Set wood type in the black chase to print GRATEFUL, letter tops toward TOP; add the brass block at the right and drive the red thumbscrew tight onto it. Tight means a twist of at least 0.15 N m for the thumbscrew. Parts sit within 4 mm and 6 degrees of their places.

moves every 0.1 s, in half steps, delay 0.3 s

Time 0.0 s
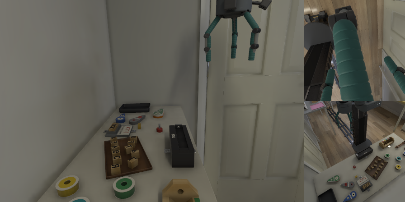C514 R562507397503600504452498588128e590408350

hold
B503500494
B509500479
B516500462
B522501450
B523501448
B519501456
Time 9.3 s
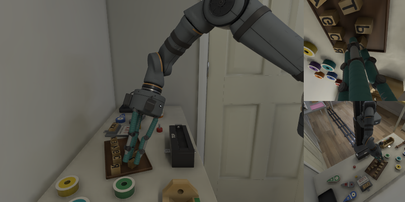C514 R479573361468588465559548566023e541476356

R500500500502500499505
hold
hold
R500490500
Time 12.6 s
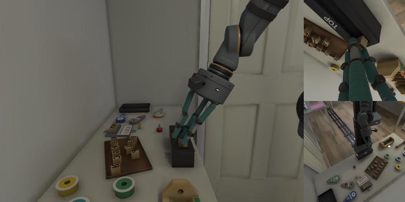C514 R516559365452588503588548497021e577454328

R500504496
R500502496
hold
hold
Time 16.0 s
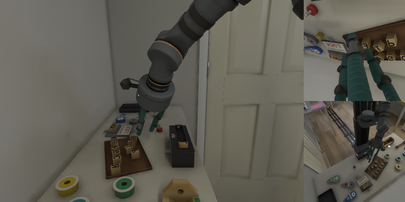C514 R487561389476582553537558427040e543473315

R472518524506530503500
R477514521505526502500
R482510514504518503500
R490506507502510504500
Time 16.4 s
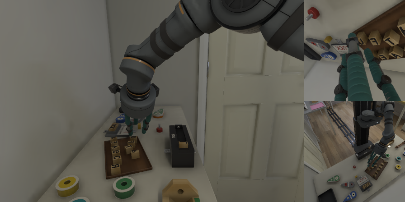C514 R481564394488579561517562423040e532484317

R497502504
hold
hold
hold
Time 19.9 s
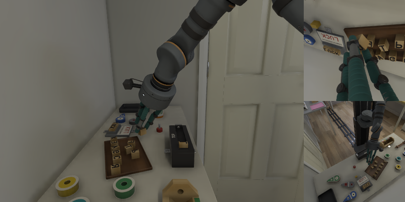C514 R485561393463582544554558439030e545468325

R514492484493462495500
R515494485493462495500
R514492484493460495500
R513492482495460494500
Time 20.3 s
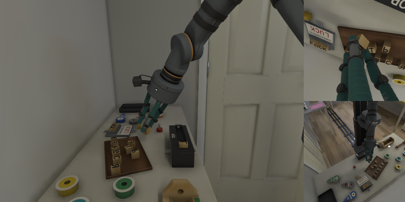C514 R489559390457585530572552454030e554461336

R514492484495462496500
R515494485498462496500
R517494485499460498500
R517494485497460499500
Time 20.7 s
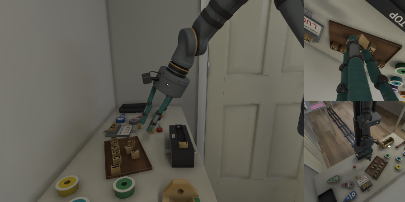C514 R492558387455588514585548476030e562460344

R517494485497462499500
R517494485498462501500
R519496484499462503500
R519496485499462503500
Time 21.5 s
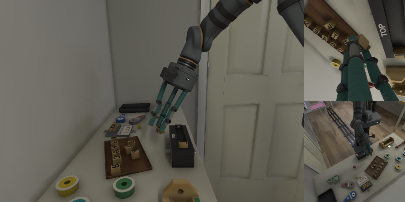C514 R500555381454588487584547526030e570461354

R518498486497462506500
R519500488494462505500
R519500488494464505500
R520498487494464505500
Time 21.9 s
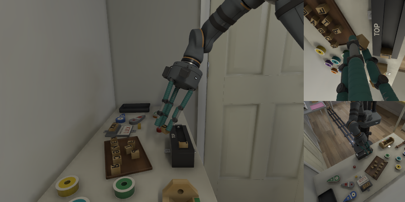C514 R505554378456585472571552547030e572463360

R519498485494462505500
R518500486494462505500
R517502489493464504500
R519500488493464504500
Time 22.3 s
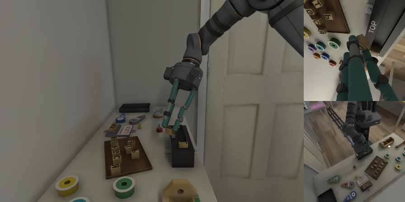C514 R508554375461583459556556561030e572467366

R519500488495462503500
R518500486495462503500
R518502486496462500500
R518502486496464500500
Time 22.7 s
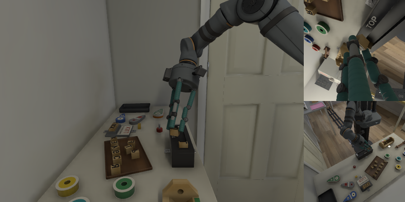C514 R513554372474579444532562572030e568472372

R514502488497468499500
R511502490500474500500
R506510495500486500500
R504516498
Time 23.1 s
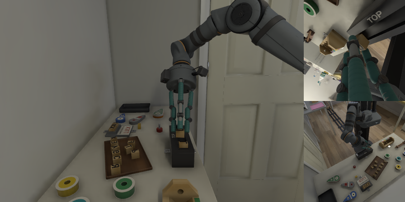C514 R517554370490577437511564576030e563478376

R500516500
R500512500500500500500
R500508500
hold
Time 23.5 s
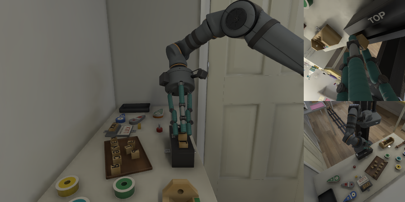C514 R518556369496577436504564577030e560481376

hold
hold
R501502497499502498500
R500506496
R499508498
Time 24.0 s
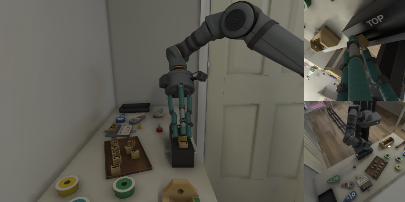C514 R518558369496577436504564577030e560481377

R500510500
R500512500
R499512498
R500508496
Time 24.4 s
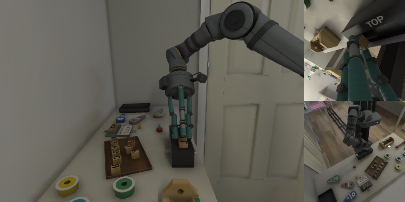C514 R518559368497576436505565576030e559481377

R500504496
hold
R499502498
hold
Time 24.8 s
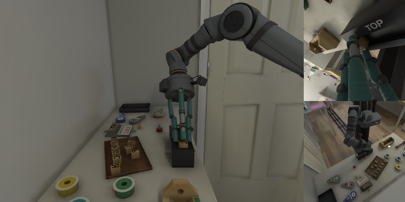C514 R518561368496576436505565576030e559482377

hold
R499502498500500500510
R499502498500500500507
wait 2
R500498500
R500492500
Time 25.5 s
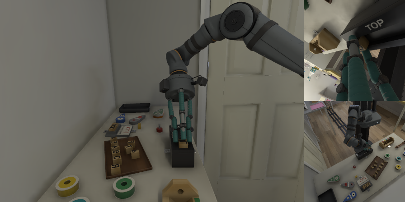C514 R518561367496576436505564576032e559482377

R500484500
R500478500
R496478502500506500503
R491486505501518497500
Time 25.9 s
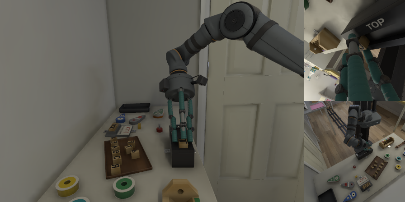C514 R518560367496576436505564576037e559481376

R488492506502526499500
R486494507503532501500
R484494508502536499500
R482494509504538498500
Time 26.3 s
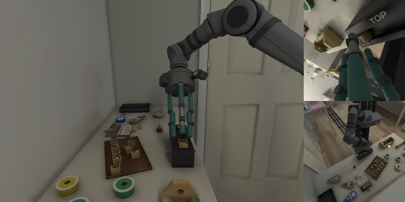C514 R517556368493577436510564576040e561479375

R480496510506538499500
R482496509506536499500
R482496509505536497500
R481496507506536495500
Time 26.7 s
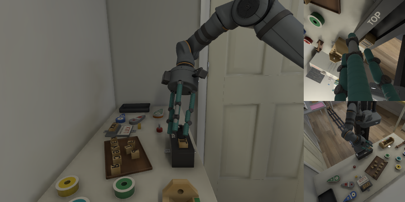C514 R513555369477578442530562572040e566473373

R481498507506534495500
R480498508506534495500
R480500510506536495500
R481502507508536494500
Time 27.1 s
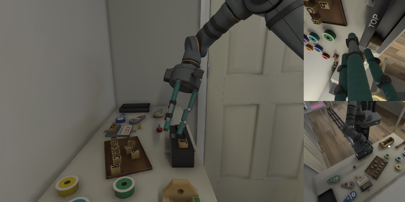C514 R509554371464581454550559563040e571467367

R481502507505536493500
R482504509505536493500
R481504512503536494500
R480504510503534494500e499492476
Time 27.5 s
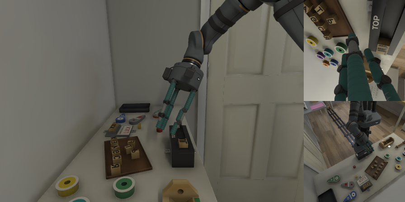C514 R505554373457585468568553550040e572463360

R480504508502536495500
R482504509503536496500
R480504510503536496500
R480504510501536497500
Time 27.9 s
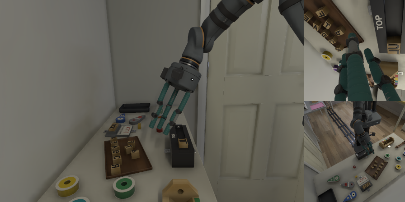C514 R501555375455587483582548531040e571461354

R481506512499538498500
R483506511500538500500
R482506509503536501500
R482506509501536502500
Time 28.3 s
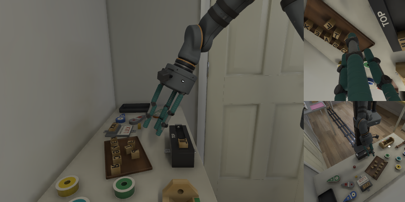C514 R496556377454589496588546507040e569460348

R483506511502538504500
R485506510502536504500
R484506508503536505500
R482506509503536505500
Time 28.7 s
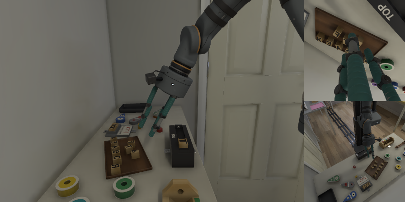C514 R492557380454588509586547482040e564459343

R484508508505536504500
R482508509505538506500
R484508508505536506500
R486508507506534503500
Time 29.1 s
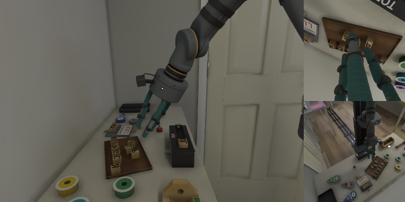C514 R489559382455586522577550460040e559459337

R486508507506532503500
R488508506507534505500
R489508510506536503500
R490508512508536503500
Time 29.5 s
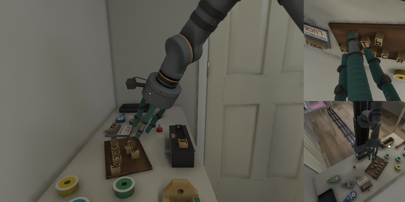C514 R485560384459584536561555443040e550462326

R487508514510538502500
R486508512508538503500
R483508511508538503500
R483510511507540501500
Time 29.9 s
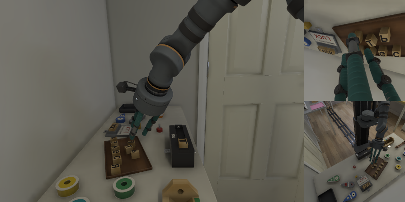C514 R482562385467581549543559432040e543472315

R482510509506538499500
R484510508504534500500
R487510509503528501500
R489508506502520499500
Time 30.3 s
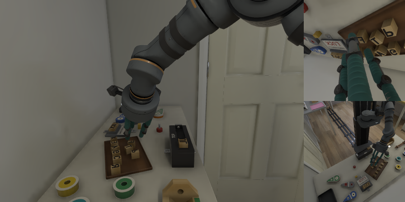C514 R478564387481578560521563425040e535483311

R493504504502514499500
hold
R500500500
hold
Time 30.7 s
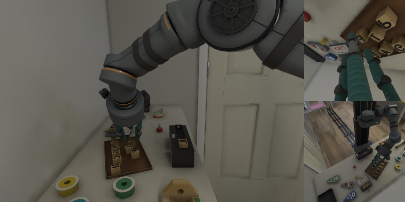C514 R475566389494577564506564424040e526491313

hold
R503504505
R503506510
R503510510498502501500
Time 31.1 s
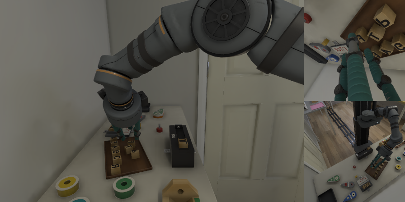C514 R475566389497576565503565424040e525492313

R503514505
R501520502500500500500
R499520498500498500485
R500514500
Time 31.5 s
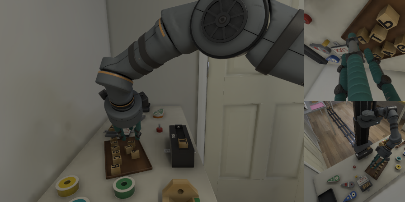C514 R475568391497577564502564423040e525492314

hold
R500502500
hold
hold
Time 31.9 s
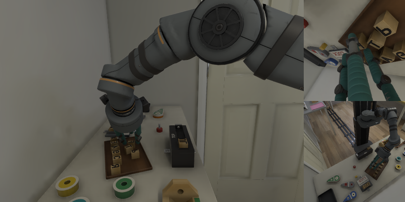C514 R475571391496577564503564423039e525494314

hold
R500500500500500500505
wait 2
R500490500
R500480500
R505476497500490500500
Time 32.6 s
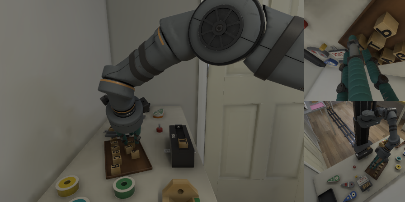C514 R475572391496577564503564423030e525494314

R511474494500478500500
R517472493500470500500
R519474493497464499500
R519480493495462498500
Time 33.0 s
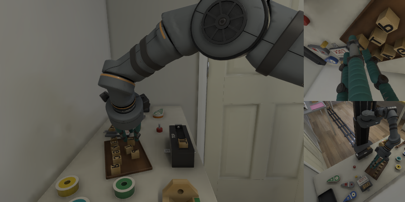C514 R475569391496577564504564423030e526492314

R517486493495462498500
R517490493494464497500
R517492493491464496500
R517492493491462496500e527440543
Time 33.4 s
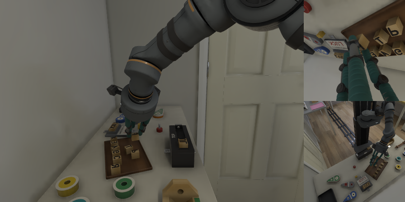C514 R479564389481577561522564426030e537482312

R518492495491462496500
R518492495493462495500
R517494493492462493500
R516494492492462493500
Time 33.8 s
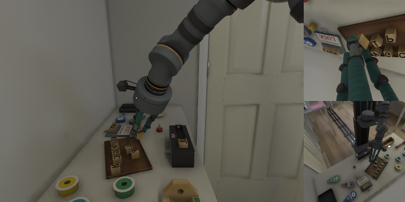C514 R483561387466581548547559434030e544470317

R515492490491462496500
R515492490493462495500
R515492490493462495500
R512494489495462494500
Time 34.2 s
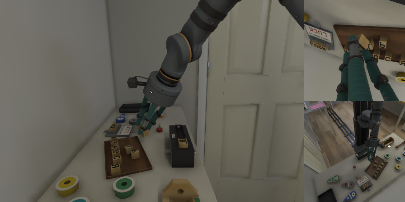C514 R487559386459584534566554448030e551462328

R513494491495462494500
R515494490495462496500
R517494489498460496500
R518494491499460498500
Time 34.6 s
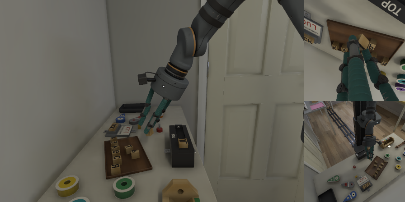C514 R491558384455587519581549467030e558460336

R518494491499462498500
R518494491498462501500
R518494491498462501500
R520496492499462503500
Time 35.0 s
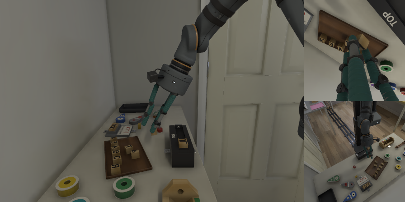C514 R495556382454589505589546492030e562460343

R519496493499462503500
R518496491497462504500
R520498492498462505500
R520498492497462506500
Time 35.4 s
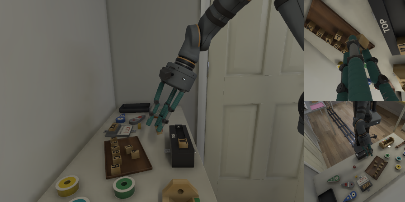C514 R499555380455589491587546517030e566460348

R519496493495464507500
R520496494495464507500
R520498492495462507500
R520498492494462505500
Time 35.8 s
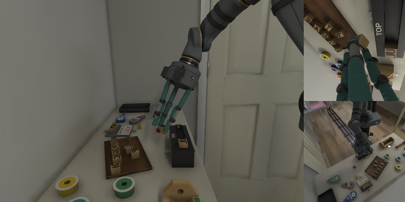C514 R503554378456587477577550540030e568462355

R519498493494464505500
R517498493494464505500
R520500494494464505500
R520500494493464504500
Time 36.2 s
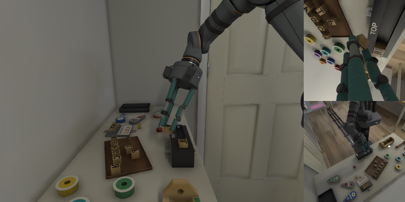C514 R507553377461584462560555558030e568465363

R519500493493462504500
R517500493495462503500
R517500493495462503500
R519502493496462500500
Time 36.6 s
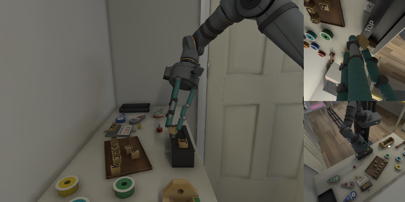C514 R512553376470580448540560569030e566471371

R519504493497464499500
R514504493498470501500
R511506494498476501500
R507512496
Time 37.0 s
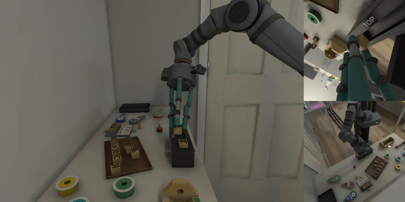C514 R516553374486578439518563576030e562478376

R502518499499496498500
R500516500
R500512500
hold
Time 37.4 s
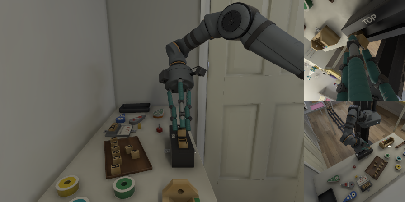C514 R518555373497577436504564577030e558482378

hold
hold
R499502498501500502500
R498506496499500503500
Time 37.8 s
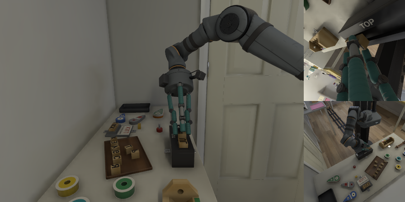C514 R518557373497577436504564577030e557483378

R501508497
R500510500
R500512500
R499512498
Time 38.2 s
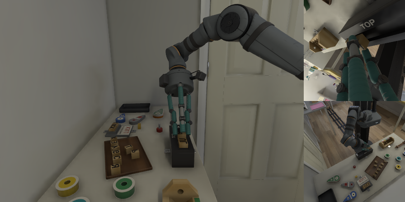C514 R518558373497577436504564577030e558483378

R500508496
R500504496
hold
hold
